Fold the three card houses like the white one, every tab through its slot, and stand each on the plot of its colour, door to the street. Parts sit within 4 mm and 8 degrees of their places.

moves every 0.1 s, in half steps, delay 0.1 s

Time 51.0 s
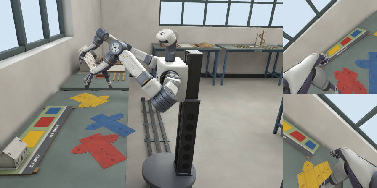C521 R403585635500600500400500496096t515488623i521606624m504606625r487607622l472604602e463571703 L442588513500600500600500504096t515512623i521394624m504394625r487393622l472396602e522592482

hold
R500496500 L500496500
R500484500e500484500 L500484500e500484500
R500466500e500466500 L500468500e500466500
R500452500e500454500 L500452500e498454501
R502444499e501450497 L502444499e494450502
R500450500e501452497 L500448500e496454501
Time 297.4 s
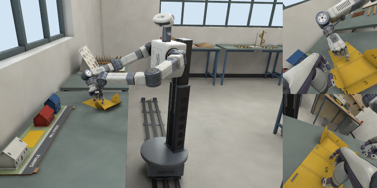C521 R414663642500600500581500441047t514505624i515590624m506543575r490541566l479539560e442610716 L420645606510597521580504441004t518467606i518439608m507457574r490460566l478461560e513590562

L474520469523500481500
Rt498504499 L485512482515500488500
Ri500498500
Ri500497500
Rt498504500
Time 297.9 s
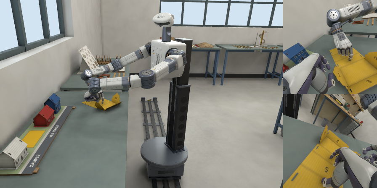C521 R414663642500600499581500441046t514505623i515590624m506543575r490541566l479539560e442610716 L417647602520592534581504441004t518467607i518439608m507457574r490460566l478461560e505595570

Rt498505500
L498510501
L501522504501500497500
Rt498506500i501496501 L502528506
L502524506
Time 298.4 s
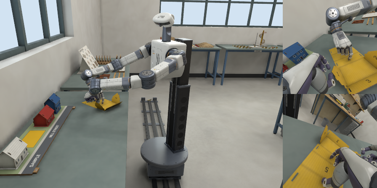C521 R414663642499600500581500441047t514505623i515590624m506543575r490541566l479539560e442610716 L417649602521592534581504441004t518467607i518439608m507457574r490460566l478461560e505596570

Ri501495501 L499516504
Rt498507500 L501512502
L501506504495498504500e510490486
L507500513485498512500
Rt499508500i501495500 L510498518478500516500
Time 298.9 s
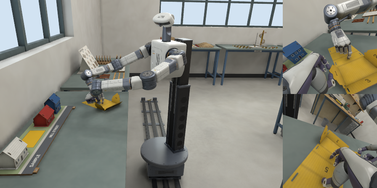C521 R414663642500600499581500441047t514505623i515590624m506543575r490541566l479539560e442610716 L419651604519593532581504442005t517468606i518439608m507457574r490460566l478461560e506597570

L513498519478502516500
Rt499508500i501495500 L510502518480500516500
L510504516481500513500
Rt499508500 L510506516479500514500
L510510518474500518500i500501500
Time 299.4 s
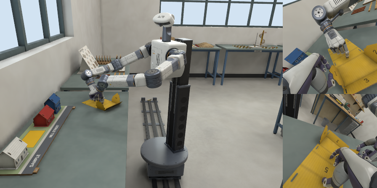C521 R414663642499600500581500441045t513506623i515590624m506543575r490541566l479539560e442610716 L422650608505599514580504441005t517467606i518438608m507457574r490460566l478461560e513592562

Rt499509500i500495501 L510514516478500516500
L507520508
L501522502
hold
Lt501499502
Ri502495501 Li500502501
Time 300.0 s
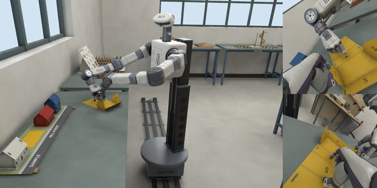C521 R414663642499600499581500441043t512508623i514589624m506543575r490541566l479539560e442610716 L423649610496600503580505440005t517467605i518438607m507457574r490460566l478461560e516588560

hold
R498524501
R499516503t500507501 L499524496t501499502
R501508502502502499500t502502503i502502503 L499526496t501499503
R511498502503514503500t502495503i502506503
R523490500505528507500t502493502i501510501e496512561 Li500502501
R530484502504536511500t502488500i501509499
R532480501502538512500t501489499i499505499 Lt501498503
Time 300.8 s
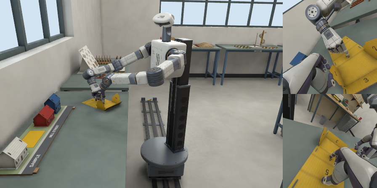C521 R417662642497600501575503433048t514506626i516595627m506543575r490541566l479539560e441612722 L423649609495600503580505440005t517468606i518438608m507457574r490460566l478461560e516588560

R532482501501538510500t501492498i499502499
R532484499501538508500 L500528500t501498502
R532488501503538508500
R531490504503536509500
R531490504503538509500t500499500 Lt501498501
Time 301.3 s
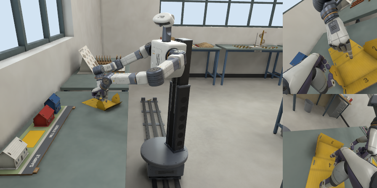C521 R426657643488599506548511413059t515495624i516595627m506543575r490541566l479539560e441614736 L423649610495600503580505440005t517468606i518438608m507457574r490460566l478461560e516588560

R532490506501538510500
R532490506501538510500 Lt501497501
R530490506503536509500 Li500502501
R529490503503536509500
R532492499503536509500
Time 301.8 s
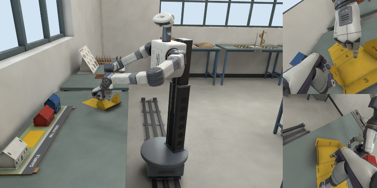C521 R434653645482597513515516402060t515494624i516595627m506543575r490541566l479539560e442615742 L423649610495600503580505440005t517468606i518439608m507457574r490460566l478461560e516588560

R536496489502526506500 Lt502496500
R540498481501514502500
R539500473
R540502469
R539504467 Lt502495500
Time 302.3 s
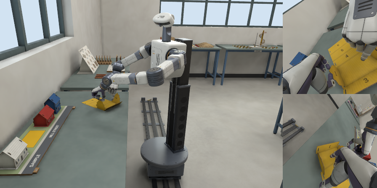C521 R443651643480596517496517402060t515494624i516595627m506543575r490541566l479539560e443617737 L423649610495600503580505440005t517468606i518439608m507457574r490460566l478461560e516588560

R539504467
R539504465
R535506466e505502460 Lt502495499
R523518470
R510526475
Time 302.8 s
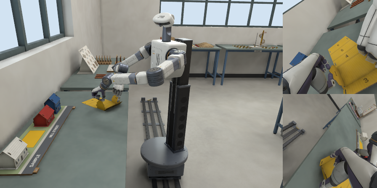C521 R456652634480596518496517402060t515494624i516595627m506543575r490541566l479539560e445619727 L423649610495600503580506440005t517468606i518439608m507457574r490460566l478461560e516588560

R499530485 Lt502494499i500503502
R491524493
R482514498
R477506500
R471498497
